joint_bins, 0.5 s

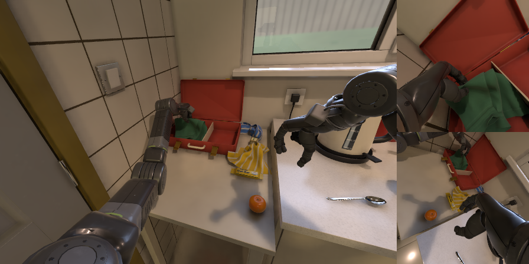R joints 94 -1 -58 72 75 -83 4, 514 142 1051, 0 0 -100, 43 90 0, 46, tips 15 17 124, 24 77 125, 6 78 125, -10 40 66, -21 39 60. L joints 60 41 16 55 23 -59 -14, 629 678 957, 35 16 -92, -84 -39 -39, 4, tips 15 -34 124, 23 -52 126, 7 -54 125, -10 -43 56, -22 -42 51. Torso joints 226. Base. Head 44 26. Camera 115 68 1337, 59 63 -50, 69 -72 -7

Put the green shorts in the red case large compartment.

128 128 128 128 128 128 128 121 128 128 128 128 128 128 128 128 128 128 128 128 128 128 128 140 127 123 101 128 145 119 0 128 128 128 128 128 128 128 128 128 128 128 128 128 128 128 128 128 128 128 128 128
